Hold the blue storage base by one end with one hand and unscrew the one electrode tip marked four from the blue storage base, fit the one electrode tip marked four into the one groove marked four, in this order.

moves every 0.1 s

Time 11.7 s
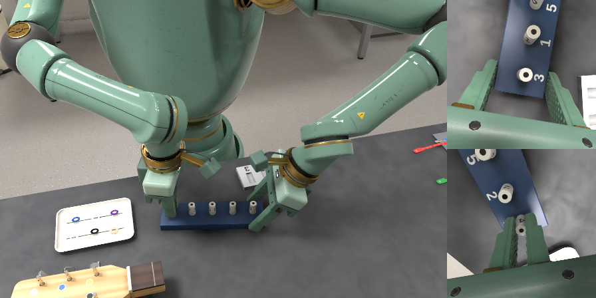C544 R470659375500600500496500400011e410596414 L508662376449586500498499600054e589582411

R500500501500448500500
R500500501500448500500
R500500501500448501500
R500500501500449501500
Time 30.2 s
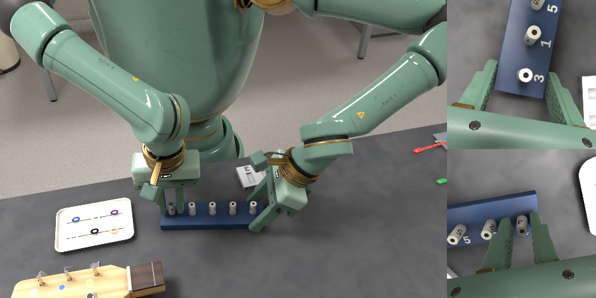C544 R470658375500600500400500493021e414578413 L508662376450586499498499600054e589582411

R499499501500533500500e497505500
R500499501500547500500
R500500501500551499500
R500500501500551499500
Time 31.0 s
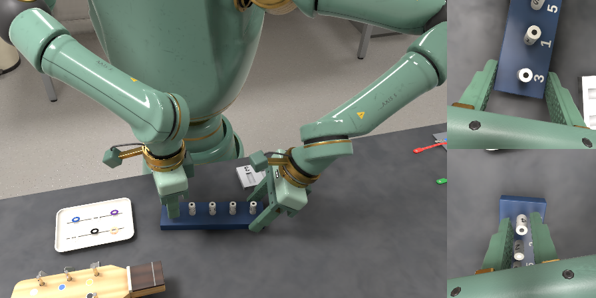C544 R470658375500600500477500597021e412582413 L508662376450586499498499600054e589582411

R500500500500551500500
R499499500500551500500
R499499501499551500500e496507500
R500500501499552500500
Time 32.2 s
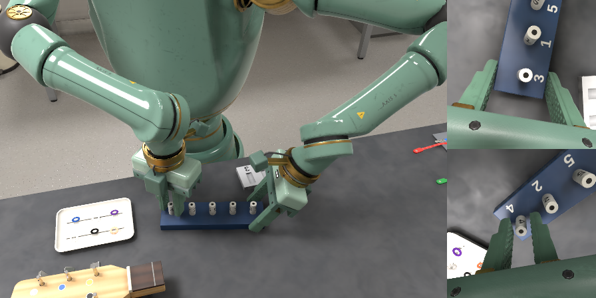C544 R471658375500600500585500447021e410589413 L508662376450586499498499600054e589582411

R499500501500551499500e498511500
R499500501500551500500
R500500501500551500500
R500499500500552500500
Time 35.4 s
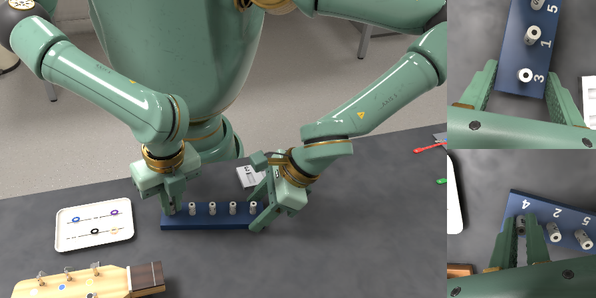C544 R470658375500600501581499559011e411585413 L508662376449586499498499600054e589582411

R499500500499448500500
R499500500500448500500
R499500500500448500500
R499500500500448500500
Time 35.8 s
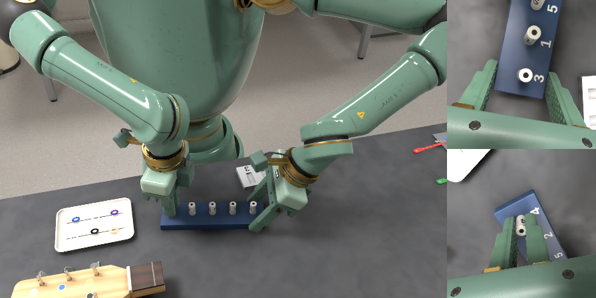C544 R470658375500600501515499599011e412582413 L508662376449586499498499600054e589582411

R499500500500448500500e500499500
R499500500500448500500
R499500500500448500500
R499500500499448500500
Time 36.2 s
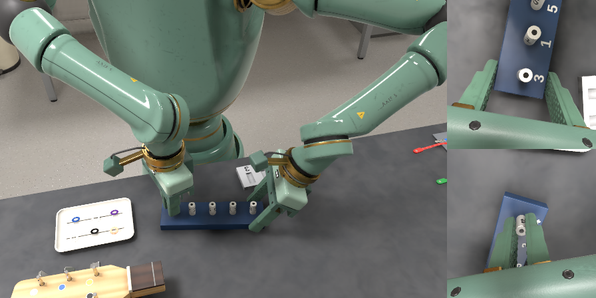C544 R470658375500600501440500580011e412581413 L508662376449586499498499600054e589582411

R499500500499447500500
R499500500500447500500
R499500500500448500500
R499500500500448500500
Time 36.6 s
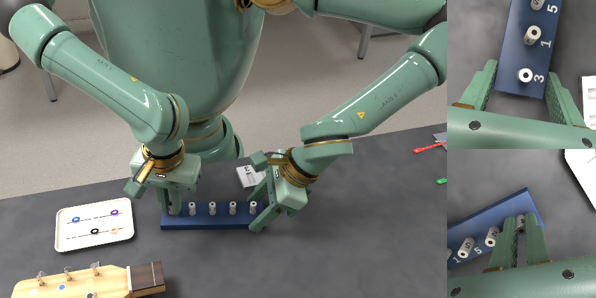C544 R470658375500600501401500512011e413579413 L508662376449586499498499600054e589582411

R499500500500460500500
R499500500499481500500
hold
hold
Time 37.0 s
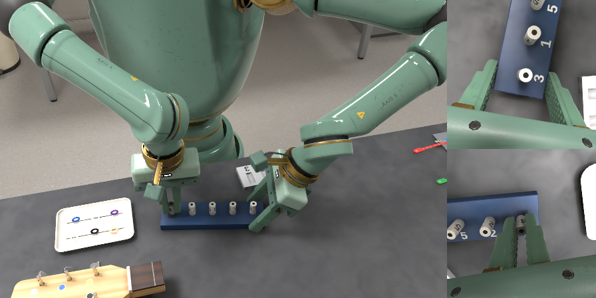C544 R470658375500600500401500485011e413579413 L508662376449586499498499600054e589582411

R499500500500500500510
hold
hold
R500499501500501500500
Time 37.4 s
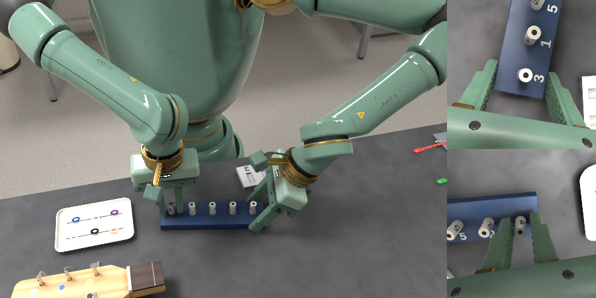C544 R470658375500600500401500485021e413579413 L508662376449586499498499600054e589582411

R500499501500504500500
R500499501500522500500
R500500501500541500500
R500500501500549500500
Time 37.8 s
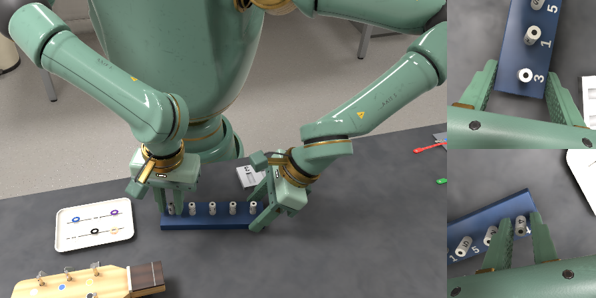C544 R470658375500600500404500527021e413579413 L508662376450586499498499600054e589582411

R500499501500551500500
R500499501500551500500e498506500
R500500500500551500500
R500500500500551500500
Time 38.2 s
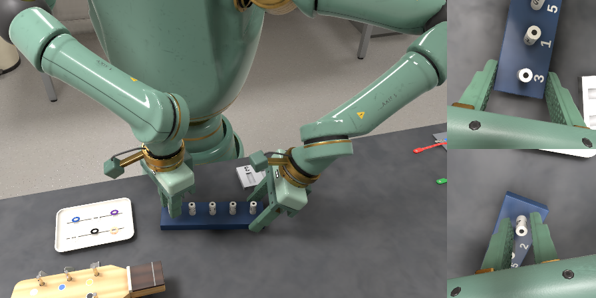C544 R470658375500600500450500587021e412581413 L508662376450586499498499600054e589582411

R500500501500551500500
R499499501500551500500
R499499501500551500500
R500500500500551500500
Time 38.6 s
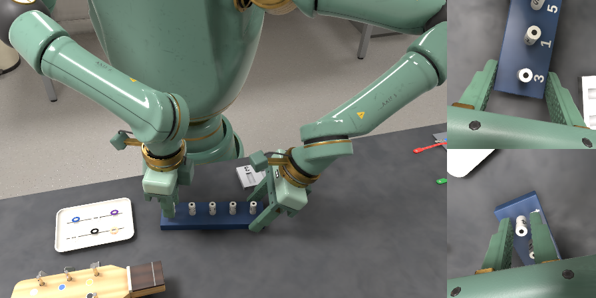C544 R470658375500600501526499597021e412582413 L508662376449586499498499600054e589582411

R500500500500551500500
R500499500500551500500
R500499500499551500500
R500500501499551500500e497508500
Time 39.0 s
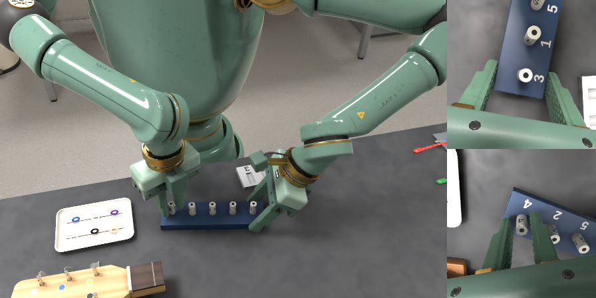C544 R470658375500600500586500550021e411584413 L508662376449586499498499600054e589582411

R499500501500551500500
R500499501500551500500
R500499500500551500500
R500500500500550500500
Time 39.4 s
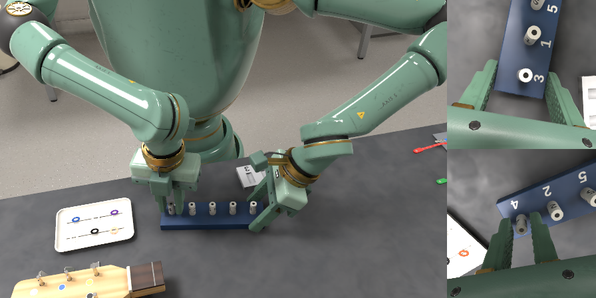C544 R470658375500600500597500475021e410587413 L508662376450586499498499600054e589582411

R499500501500550500500
R500499501500551500500
R500499501500551500500
R500500500500551500500
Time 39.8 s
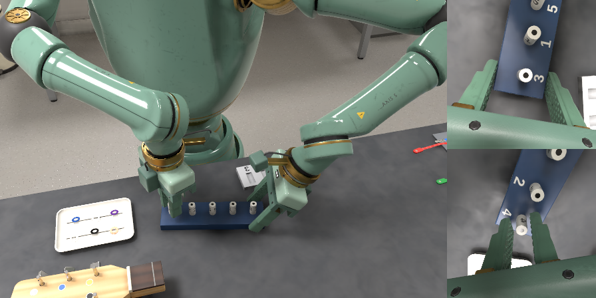C544 R470658375500600500552500414021e410590413 L508662376449586499498499600054e589582411

R499500500500551500500e500511501
R500500501500551500500
R500499501500551500500
R500499501500551500500
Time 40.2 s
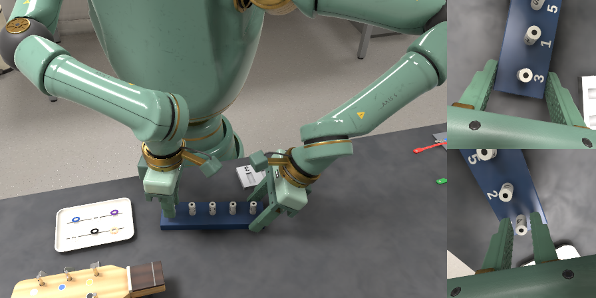C544 R470658375500600500476500403021e410594414 L508662376449586499498499600054e589582411

R499500500500547500500
R499500500500529500500
R500499501500510500500
hold
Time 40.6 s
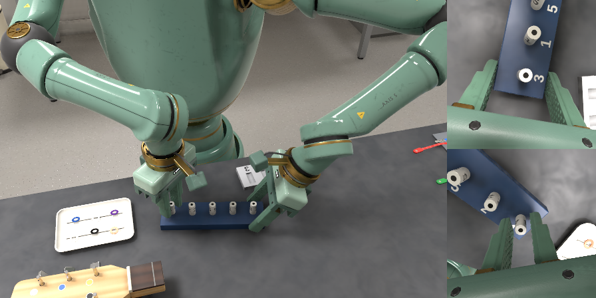C544 R470658375500600500443500418021e410596414 L508662376449586499498499600054e589582411

hold
R500500500500499500479
hold
R499500500500500500500
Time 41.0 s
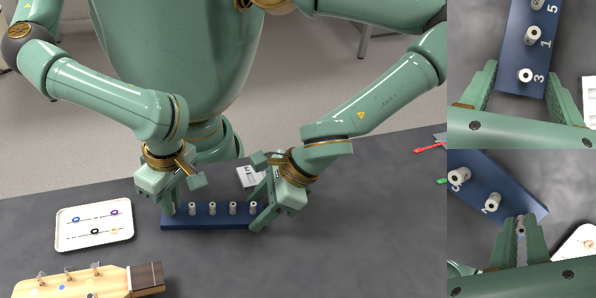C544 R470658375500600500444500417011e410596414 L508662376450586499498499600054e589582411

hold
R499499500500497500500
R500499500500479500500
R500499500500459500500
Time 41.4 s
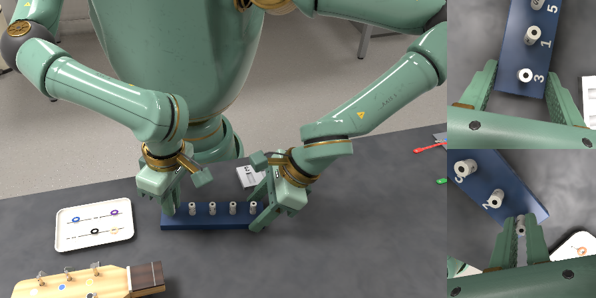C544 R470658375500600501464501407011e410596414 L508662376449586499498499600054e589582411

R500499501499451500500
R500499501499450500500
R500499501500449500500
R500499501500449500500
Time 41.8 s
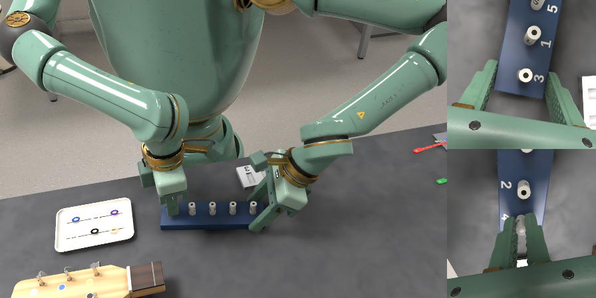C544 R470658375500600500539500408011e410592414 L508662376450586499498499600054e589582411

R500499501499450500500
R500499501499450500500
R500499501500450500500
R500499501500449500500e501496500
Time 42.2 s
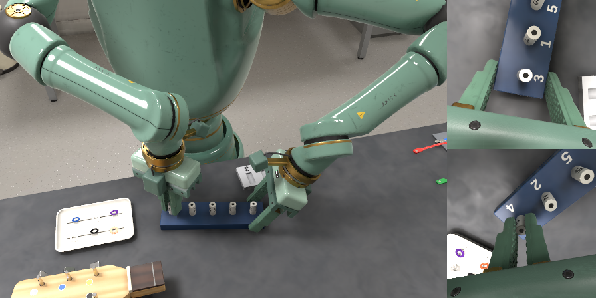C544 R470658375500600500592500461011e410588413 L508662376450586499498499600054e589582411

R500499500499449500500
R500499500499450500500
R500499500499450500500
R500499501500449500500
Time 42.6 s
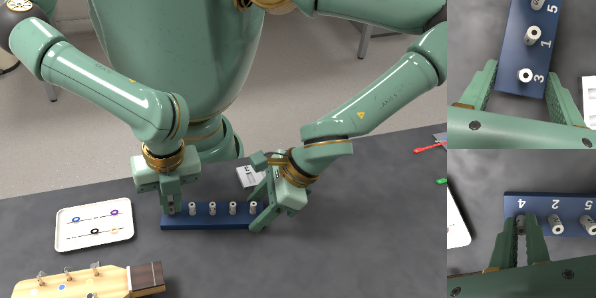C544 R470658375500600500593500536011e411586413 L508662376450586499498499600054e589582411

R500499501500449500500
R500499501500450500500
R500499500500450500500
R500499500499449500500
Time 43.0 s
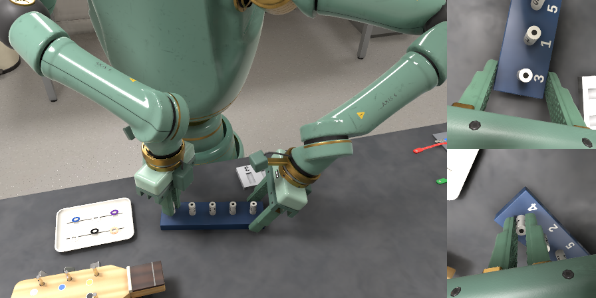C544 R470658375500600500541500591011e412583413 L508662376450586499498499600054e589582411

R500499501499449500500
R500499501500450500500
R500499501500450500500
R500499500500450500500
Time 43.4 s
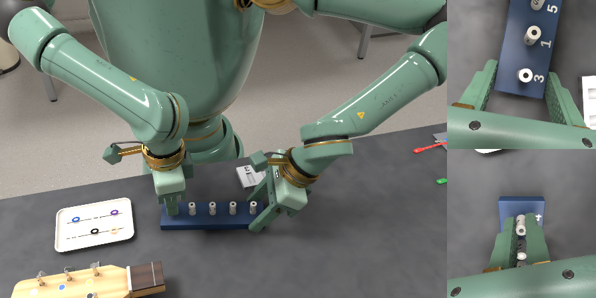C544 R470658375501600500466500594011e412581413 L508662376450586499498499600054e589582411

R500499500500449500500
R499499500499449500500
R499499500499450500500
R499499500499450500500
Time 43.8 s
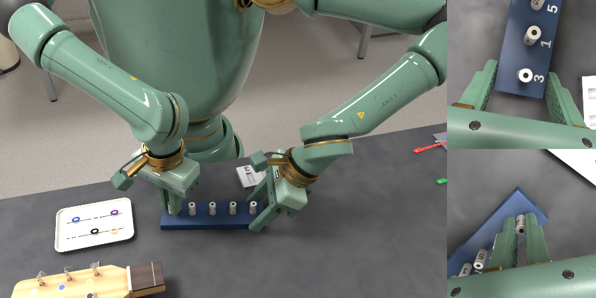C544 R470658375501600500410501544011e413579413 L508662376449586499498499600054e589582411

R500499500499450500500
R500499500500453501500
R500499500500470501500
hold
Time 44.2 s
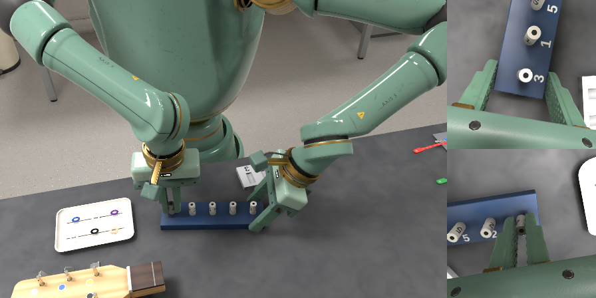C544 R470658375500600500401500490011e414578413 L508662376449586499498499600054e589582411

hold
hold
R499499500500500499510
hold
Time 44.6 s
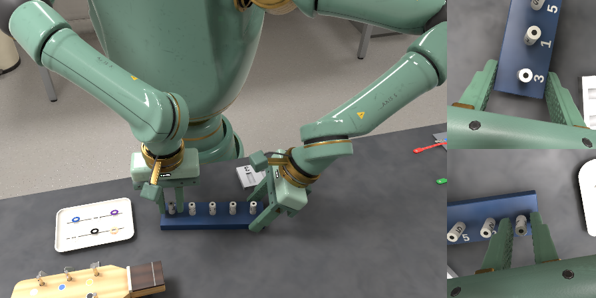C544 R470658375501600500401501490021e413578413 L508662376449586499498499600054e589582411

R500500501
hold
R500500501499512500500
R500499500500533500500e498504500
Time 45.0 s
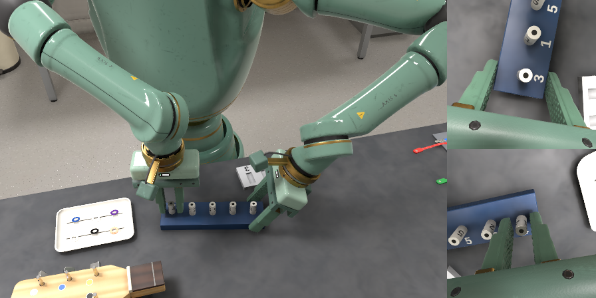C544 R470658375501600500400501504021e413578413 L508662376449586499498499600054e589582411

R500499500500547500500
R500500501500551500500
R500500501500552500500
R500500500500552500500
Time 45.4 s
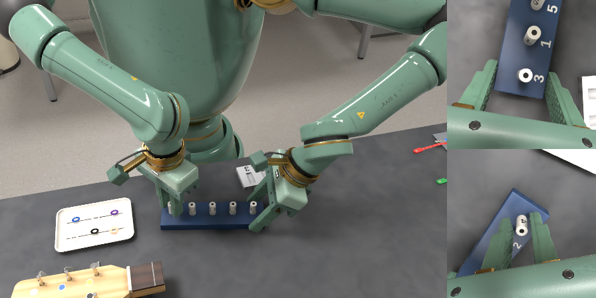C544 R470658375500600500432500573021e413580413 L508662376449586499498499600054e589582411

R500499501500552500500
R499499501500552499500
R499499501500551499500
R500500501500551500500e498508500
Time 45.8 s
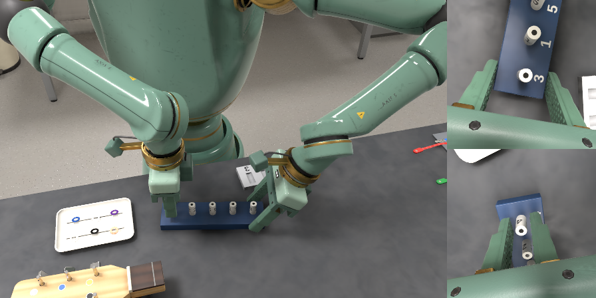C544 R470658375500600500504500600021e412581413 L508662376449586499498499600054e589582411

R500500500500552500500
R499500500500552500500
R499500500500552500500
R500499501500552500500
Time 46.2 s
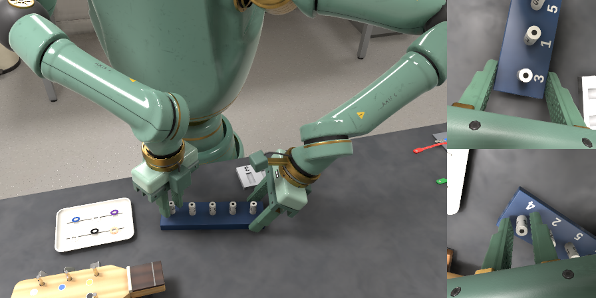C544 R470658375500600500574500567021e411584413 L508662376449586499498499600054e589582411

R500499501500551500500
R500500501500551499500
R500500500500552499500
R500499500500552500500
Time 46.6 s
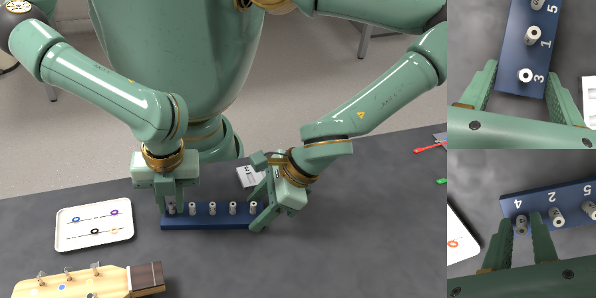C544 R470658375501600500600499494021e410586413 L508662376450586499498499600054e589582411

R500499501500552500500
R500500501500552500500
R499500500501552500500
R500499500501551500500e500511501
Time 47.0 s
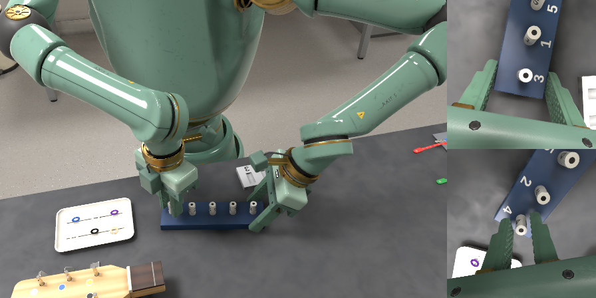C544 R470658375500600500566500425021e410589413 L508662376450586499498499600054e589582411

R500500501500551500500
R500500501500552500500
R499500501500552500500
R499500500500552500500
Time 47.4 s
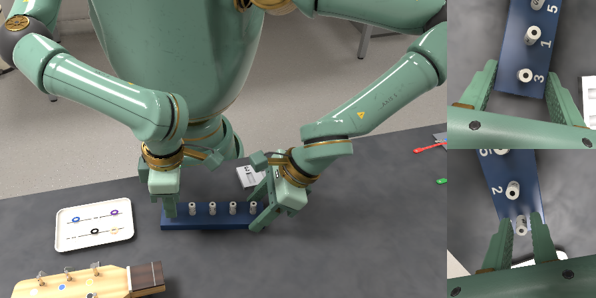C544 R470658375500600500493500400021e409593414 L508662376450586499498499600054e589582411

R500500500500551500500
R500499500500551500500
R500499501500540500500
R500499501500519500500
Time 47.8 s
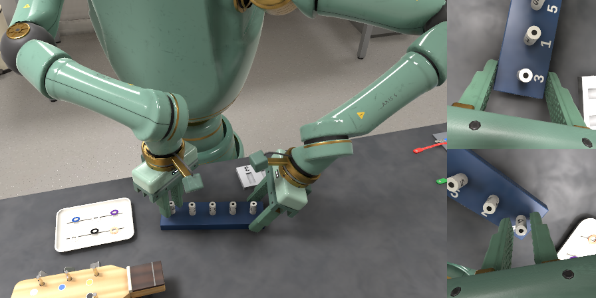C544 R470658375500600500434500425021e410597414 L508662376449586499498499600054e589582411

R500500501
hold
hold
R500500500500500500479
hold
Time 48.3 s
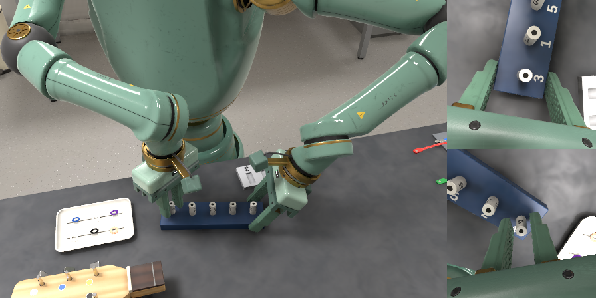C544 R471658375500600500433500426011e410597414 L508662376449586499498499600054e589582411

R500499501
R499499501
R499499501500488500500
R499499501500467500500
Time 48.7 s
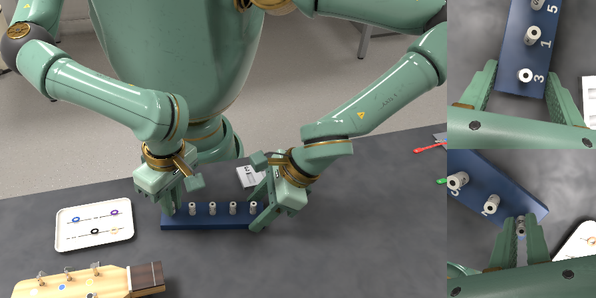C544 R471658375500600500445500417011e410597414 L508662376449586499498499600054e589582411

R499499501500453500500
R499499501500448500500
R499499501500448501500
R499499501499448501500
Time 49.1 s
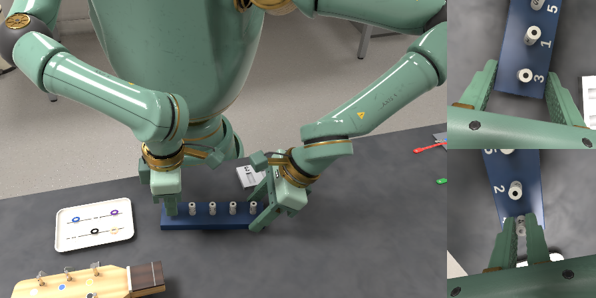C544 R471658375500600500519500402011e410592414 L508662376449586499498499600054e589582411

R499499501499448500500
R499499500500448500500
R499499500500448501500
R499499500499448501500
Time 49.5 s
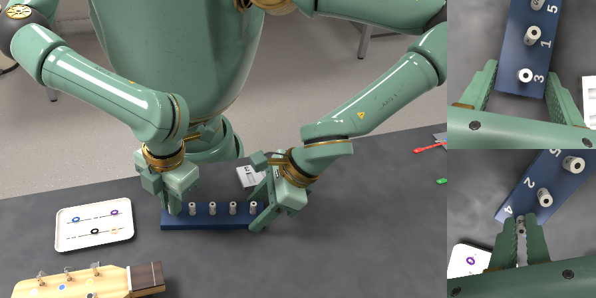C544 R470658375500600500584500445011e410589413 L508662376449586499498499600054e589582411

R499499500499448500500
R499499500500448500500
R499499500500448500500
R499499500499448500500e501497499
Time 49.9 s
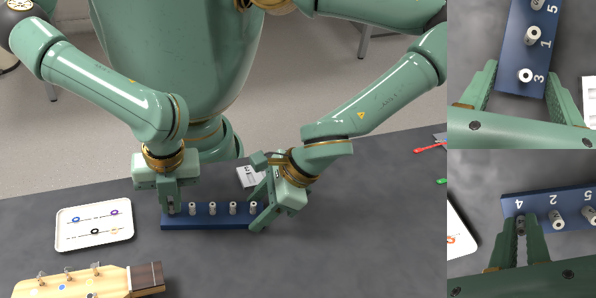C544 R470658375500600501598500522011e411585413 L508662376449586499498499600054e589582411

R499499500499448500500
R499499500499448500500
R500499500499448501500
R500499500500448501500
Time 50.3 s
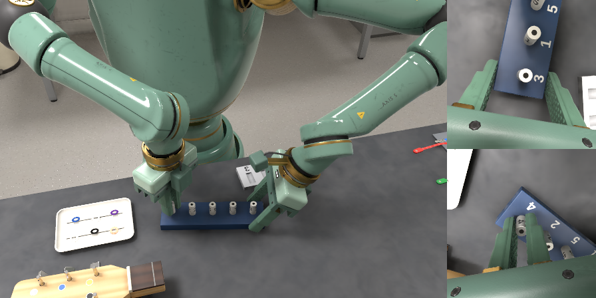C544 R470658375500600500553500585011e411583413 L508662376449586499498499600054e589582411

R500499500500448500500
R500499500500448500500
R499499500500448500500
R499499500500448500500
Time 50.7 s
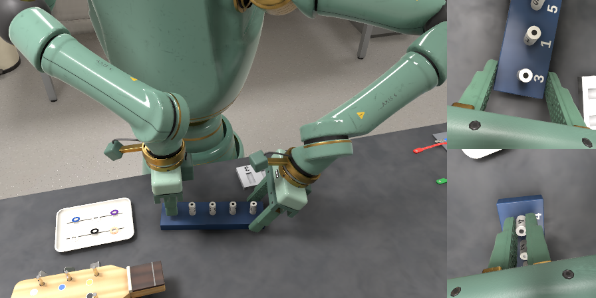C544 R470658375500600500476500597011e412581413 L508662376450586499498499600054e589582411

R499499500499448500500
R500499500499448500500
R500499500500449500500
R500499501500448500500
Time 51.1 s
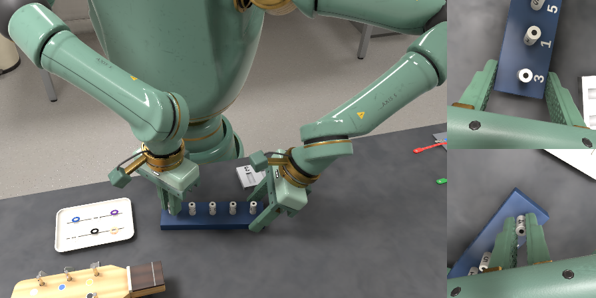C544 R470658375500600500414500552011e413579413 L508662376449586499498499600054e589582411

R499500501500448500500
R499500501500448501500
R500498500500460501500
R500496500500481500500
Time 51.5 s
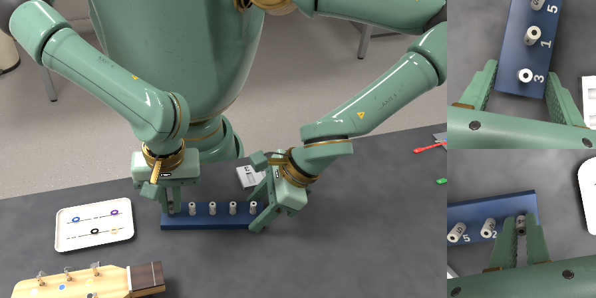C544 R470658375500600500401500489011e414578413 L508662376450586499498499600054e589582411

R500494501
R499492501
R499493501
R500496500
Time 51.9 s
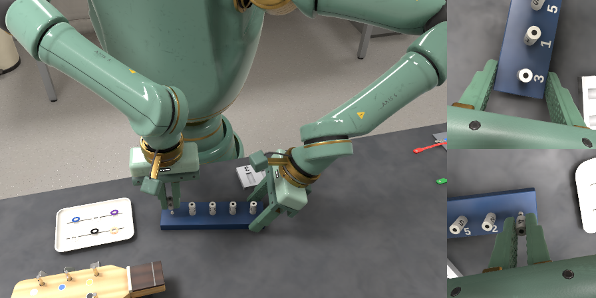C544 R470655375500600500401500487011e413576413 L508662376449586499498499600054e589582411

hold
hold
hold
L507499495
L516499489
